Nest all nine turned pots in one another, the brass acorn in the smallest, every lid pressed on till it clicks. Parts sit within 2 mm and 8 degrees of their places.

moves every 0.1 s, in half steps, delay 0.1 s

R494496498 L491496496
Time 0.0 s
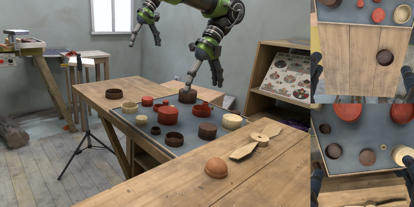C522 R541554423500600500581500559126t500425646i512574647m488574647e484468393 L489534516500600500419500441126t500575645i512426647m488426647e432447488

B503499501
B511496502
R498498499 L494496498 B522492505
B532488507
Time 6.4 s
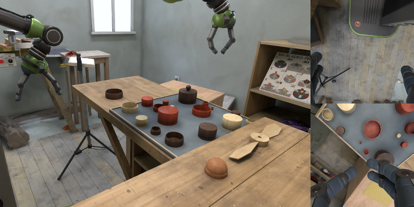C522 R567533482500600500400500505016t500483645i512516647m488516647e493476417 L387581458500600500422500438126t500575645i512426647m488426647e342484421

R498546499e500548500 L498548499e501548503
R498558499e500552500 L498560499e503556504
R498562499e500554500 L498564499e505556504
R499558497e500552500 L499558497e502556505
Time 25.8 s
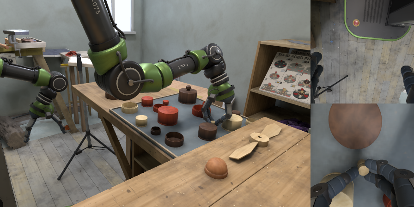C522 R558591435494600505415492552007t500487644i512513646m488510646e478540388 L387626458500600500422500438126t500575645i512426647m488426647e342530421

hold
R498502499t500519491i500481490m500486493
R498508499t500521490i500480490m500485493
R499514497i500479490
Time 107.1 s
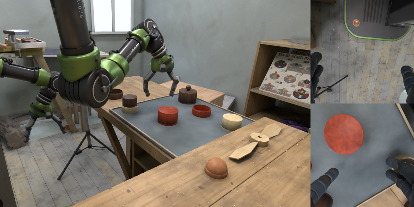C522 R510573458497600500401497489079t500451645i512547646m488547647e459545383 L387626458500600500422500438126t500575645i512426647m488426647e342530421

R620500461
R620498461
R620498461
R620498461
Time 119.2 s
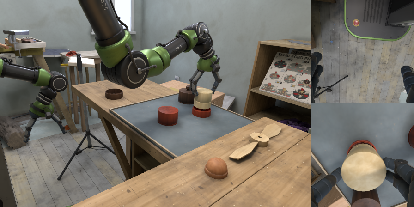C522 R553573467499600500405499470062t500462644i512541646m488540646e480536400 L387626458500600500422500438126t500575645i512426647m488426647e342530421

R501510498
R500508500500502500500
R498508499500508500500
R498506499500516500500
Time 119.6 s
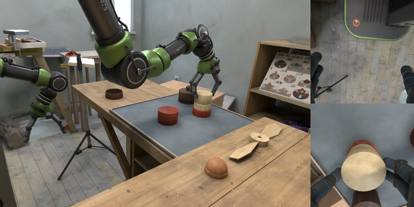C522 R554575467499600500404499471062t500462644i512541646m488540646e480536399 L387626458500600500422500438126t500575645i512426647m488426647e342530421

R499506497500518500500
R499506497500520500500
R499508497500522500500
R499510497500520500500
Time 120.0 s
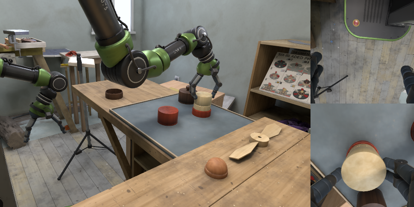C522 R554577467499600500402499482062t500462644i512541646m488540646e480536400 L387626458500600500422500438126t500575645i512426647m488426647e342530421

R497512496
R497512496500506500500
R497512496
R499512497
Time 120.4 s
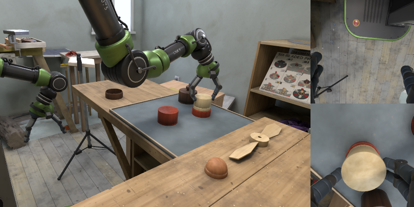C522 R553579466499600500401499489062t500462644i512541646m488540646e480536401 L387626458500600500422500438126t500575645i512426647m488426647e342530421

R499512497
R499508497
R498504499
hold
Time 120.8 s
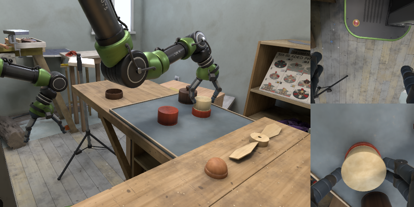C522 R553581466498600500401498490062t500462644i512541646m488540646e480536400 L387626458500600500422500438126t500575645i512426647m488426647e342530421

hold
R498500499500498500500t500527493i500477496m500477496
Rt500511498i500491499m500491499
R499500497500498500500t500499500i500501500m500501500
Rt500498500i500502500m500502500
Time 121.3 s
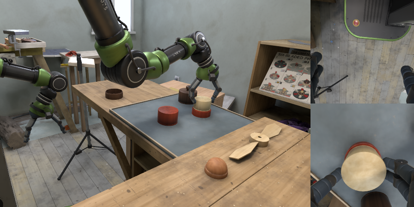C522 R553582466499600500401499489062t500461644i512541646m488541646e480536400 L387626458500600500422500438126t500575645i512426647m488426647e342530421

Rt500497500i500503500m500503500
R498496499t500497500i500504500m500504500
R498482499t500487501i500511500m500511500
R496466498501502498500t500488501i500508500m500509500
R485450491t500491501i500505500m500505500
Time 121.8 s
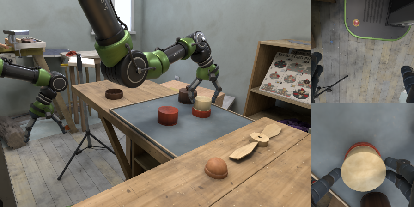C522 R553581466498600500401498488074t500456645i512547646m488546647e480536400 L387626458500600500422500438126t500575645i512426647m488426647e342530421

R467446480m500501500
R439458465
R416476454
R400492444
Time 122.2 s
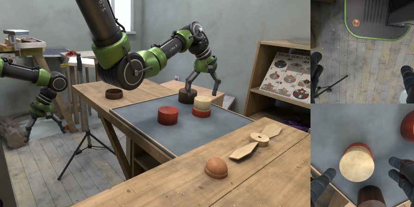C522 R549573464500600500401500489088t500447645i512552646m488552647e477538398 L387626458500600500422500438126t500575645i512426647m488426647e342530421

R397500443
R397506443
R400512444
R411522449498500499500
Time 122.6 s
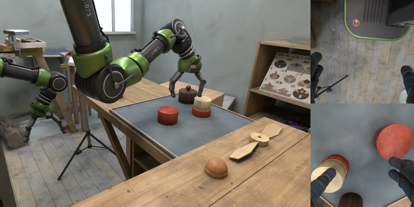C522 R531572454500600500401500489088t500447645i512552646m488552647e465544386 L387626458500600500422500438126t500575645i512426647m488426647e342530421

R427532459
R453536473
R474534485
R489524495
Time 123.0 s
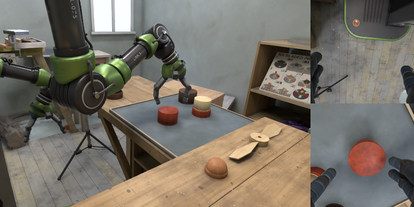C522 R517577446501600500401501489088t500447645i512552646m488552647e456546375 L387626458500600500422500438126t500575645i512426647m488426647e342530421

hold
hold
hold
hold
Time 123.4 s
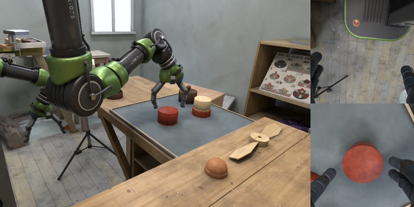C522 R516580446500600500401500489088t500447645i512552646m488552647e455546373 L387626458500600500422500438126t500575645i512426647m488426647e342530421

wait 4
R503512499
R503526499
R501534498502500501500
R498532499
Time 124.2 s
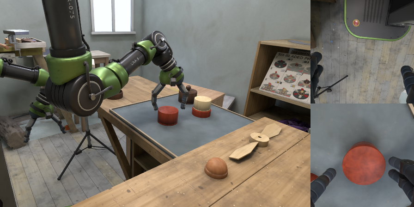C522 R517583446500600500401500489088t500447645i512552646m488552647e455546373 L387626458500600500422500438126t500575645i512426647m488426647e342530421

R498520499
hold
hold
hold
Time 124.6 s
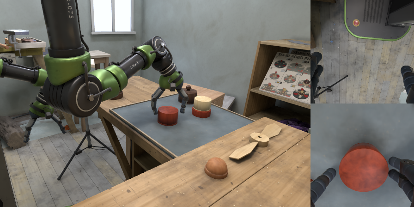C522 R516586446500600500401500489088t500447645i512552646m488552647e454546372 L387626458500600500422500438126t500575645i512426647m488426647e342530421

R500502500t500504500i500495500m500496500
R500504500t500505500i500494500m500495500
Rt500505500m500495500
Rt500505500i500495500m500495500
Rt500505500i500494500m500495500
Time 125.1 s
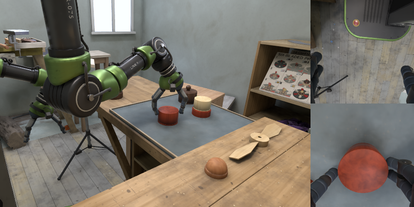C522 R517587446500600500401500489079t500451645i512547646m488547647e454546372 L387626458500600500422500438126t500575645i512426647m488426647e342530421

Rt500505500m500495500
Rt500501500i500500501m500495500
R498496499t500507500i500495500
R500482500t500521498i500484499m500485499
R502464501t500534493i500474496m500476497
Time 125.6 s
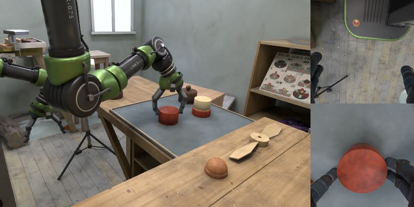C522 R516586446500600500401500489074t500454645i512545647m488544647e454546372 L387626458500600500422500438126t500575645i512426647m488426647e342530421

R511440505t500536491i500471495m500472495
R524424511i500470494m500470494
R548418525t500535491i500469494
R567424536499500502500
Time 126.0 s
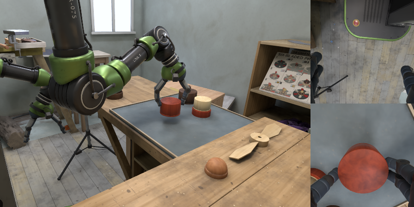C522 R519576447500600501401500489070t500457645i512544647m488544647e456546375 L387626458500600500422500438126t500575645i512426647m488426647e342530421

R586438547
R594454553
R602470555
R602482555500500500500
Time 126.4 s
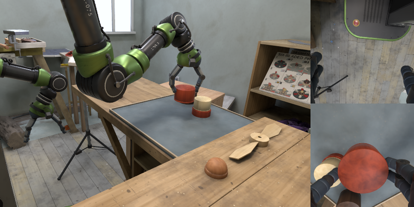C522 R534566456499600500401499489070t500457645i512544647m488544647e467543389 L387626458500600500422500438126t500575645i512426647m488426647e342530421

R593492551
R580500542
R557510529500500500500
R534516518
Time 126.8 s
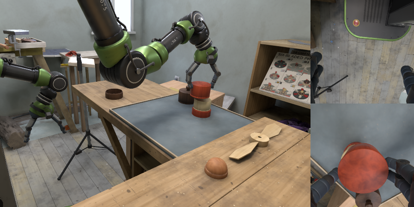C522 R550565465498600499401498489070t500457645i512544647m488544647e479536400 L387626458500600500422500438126t500575645i512426647m488426647e342530421

R514514509
R505506503
hold
hold
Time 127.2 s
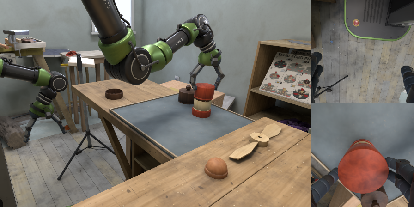C522 R554567466498600499401498489070t500457645i512544647m488544647e482534403 L387626458500600500422500438126t500575645i512426647m488426647e342530421

hold
R496500498
R496502498501500498500
R496504498
R496506498
R496506498
